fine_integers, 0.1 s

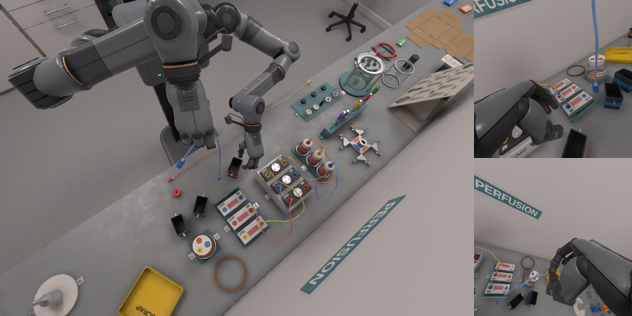R 578 -77 1341, 1 0 -100, 96 -26 1, 0, tips 17 36 108, 24 49 109, 6 44 65, -13 42 58. L 540 81 963, 0 -30 -95, -100 0 0, 32, tips 16 -23 123, 26 -71 125, 6 -71 124, -13 -40 66. Base. Camera 809 -144 1780, -33 23 -92, 47 88 6
57842,-7672,134056,24919,19004,140,0,1730,3636,10783,2409,4913,10931,560,4402,6500,-1346,4207,5797,53998,8107,96309,20570,-20520,3180,3215,1623,-2259,12309,2575,-7134,12456,560,-7115,12422,-1313,-4040,6637,0,0,0

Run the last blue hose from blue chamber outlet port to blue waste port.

57824,-7674,134046,24919,19005,140,0,1813,4001,10601,2411,4433,10625,560,4403,6491,-1325,4135,5854,53996,8108,96310,20570,-20519,3178,3168,1634,-2267,12311,2550,-7208,12461,560,-7128,12425,-1334,-4046,6573,-7,0,-3
